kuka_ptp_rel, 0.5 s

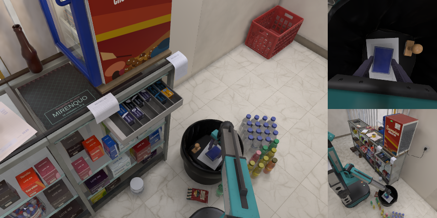R joints 51 60 251 5 -66 36, 468 -490 218, 0 13 -99, 100 0 0, 69. Torso joints 346. Camera 96 337 1786, 43 -41 -80, -66 -75 3

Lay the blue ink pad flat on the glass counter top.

PTP_REL {A1 -0.70, A2 7.57, A3 -59.8, A4 0.20, A5 -7.10, A6 1.71}
GRIP(59.3)
